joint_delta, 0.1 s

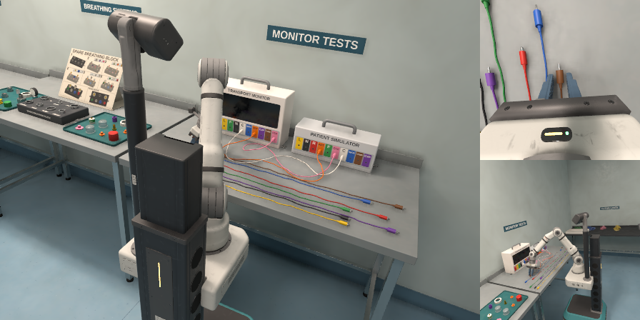R joints -27 26 108 35 38 -84, 513 322 835, 3 42 -91, 100 -9 -1, 25. Torso joints 351. Base. Camera -748 -417 1557, 82 32 -47, 40 -91 7

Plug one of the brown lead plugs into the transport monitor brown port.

R500500500500500500475 B500500500
